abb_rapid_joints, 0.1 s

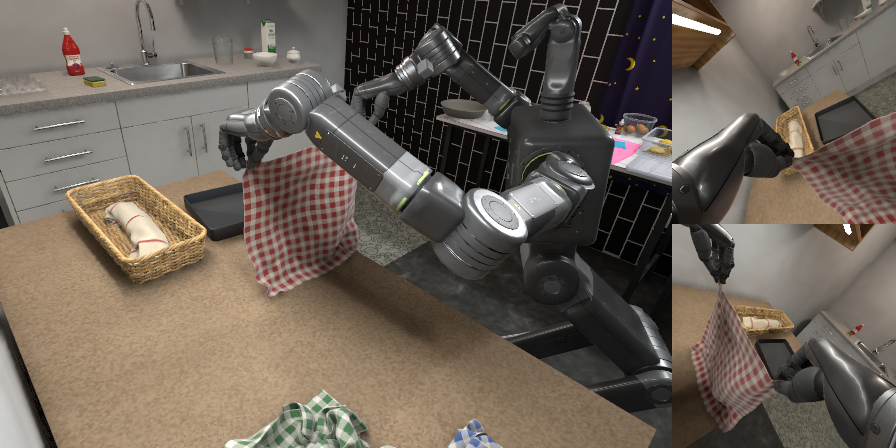R joints 131 4 -84 97 74 -89 91, 456 121 307, 21 9 -97, 97 9 22, 0, tips 14 39 125, 22 50 125, 4 48 126, -13 47 122, -28 49 109. L joints 113 64 -76 77 106 -62 -12, 608 369 305, 28 -23 -93, -84 42 -35, 0, tips 13 -42 125, 21 -49 125, 4 -51 126, -13 -47 122, -28 -49 109. Torso joints 194. Base. Camera 270 1044 603, 21 -84 -50, -96 -27 4
T_ROB_R: MoveAbsJ [131.3,3.8,-84.2,96.9,73.9,-89.1,90.7], vmax, fine, tool0;
T_ROB_R: g_MoveTo 0.0;
T_ROB_R: Set_thumb [14.2,39.5,125.2];
T_ROB_R: Set_index [21.9,49.7,125.5];
T_ROB_R: Set_middle [4.2,47.7,126.0];
T_ROB_R: Set_ring [-12.8,47.1,122.1];
T_ROB_R: Set_little [-27.8,49.0,109.1];
T_ROB_L: MoveAbsJ [112.5,64.1,-75.6,76.7,106.3,-62.3,-12.4], vmax, fine, tool0;
T_ROB_L: g_MoveTo 0.0;
T_ROB_L: Set_thumb [12.8,-41.8,124.7];
T_ROB_L: Set_index [21.4,-49.1,125.3];
T_ROB_L: Set_middle [4.1,-51.3,126.2];
T_ROB_L: Set_ring [-12.8,-47.1,122.0];
T_ROB_L: Set_little [-27.9,-49.3,109.3];
Set_torso [194.3];
Set_base [0.0,0.0,0.0];

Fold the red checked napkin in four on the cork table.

T_ROB_R: MoveAbsJ [128.7,5.8,-86.2,97.9,72.2,-86.9,90.1], vmax, fine, tool0;
T_ROB_R: Set_thumb [16.4,57.4,118.8];
T_ROB_R: Set_index [20.5,40.6,121.7];
T_ROB_R: Set_middle [4.7,42.2,123.1];
T_ROB_R: Set_ring [-12.8,47.0,122.1];
T_ROB_R: Set_little [-27.7,49.0,109.1];
T_ROB_L: MoveAbsJ [110.2,62.1,-76.6,75.8,105.5,-59.2,-12.6], vmax, fine, tool0;
T_ROB_L: Set_thumb [16.3,-57.7,119.1];
T_ROB_L: Set_index [20.4,-39.7,121.4];
T_ROB_L: Set_middle [4.6,-45.8,123.7];
T_ROB_L: Set_ring [-12.8,-47.0,122.0];
T_ROB_L: Set_little [-27.7,-49.9,109.3];
Set_torso [196.4];
